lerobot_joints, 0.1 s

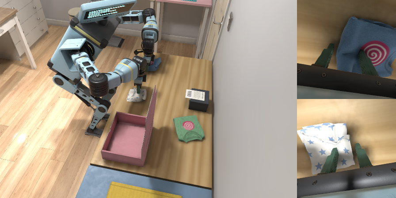R joints 137 55 -102 122 -87 86 -118, 452 -250 801, 0 -3 -100, -6 100 -3, 40. L joints 134 9 -98 96 -83 88 -99, 469 -12 804, 0 9 -100, 8 99 9, 58. Torso joints 266. Base. Camera 670 -1309 1813, -10 69 -71, 98 18 4
{"right_j1.pos": 136.9, "right_j2.pos": 55.3, "right_j3.pos": -102.0, "right_j4.pos": 121.8, "right_j5.pos": -87.0, "right_j6.pos": 86.0, "right_j7.pos": -118.0, "right_grip.pos": 37, "left_j1.pos": 134.1, "left_j2.pos": 8.5, "left_j3.pos": -98.0, "left_j4.pos": 95.7, "left_j5.pos": -82.8, "left_j6.pos": 87.5, "left_j7.pos": -98.6, "left_grip.pos": 52, "t1.pos": 266.0, "forward.pos": 0.0, "left.pos": 0.0, "turn_left.pos": 0.0}

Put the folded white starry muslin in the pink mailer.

{"right_j1.pos": 136.7, "right_j2.pos": 55.3, "right_j3.pos": -102.1, "right_j4.pos": 121.8, "right_j5.pos": -87.2, "right_j6.pos": 85.9, "right_j7.pos": -117.9, "right_grip.pos": 37, "left_j1.pos": 134.0, "left_j2.pos": 8.5, "left_j3.pos": -98.1, "left_j4.pos": 95.7, "left_j5.pos": -82.9, "left_j6.pos": 87.4, "left_j7.pos": -98.6, "left_grip.pos": 52, "t1.pos": 266.0, "forward.pos": 0.0, "left.pos": -0.1, "turn_left.pos": 0.0}
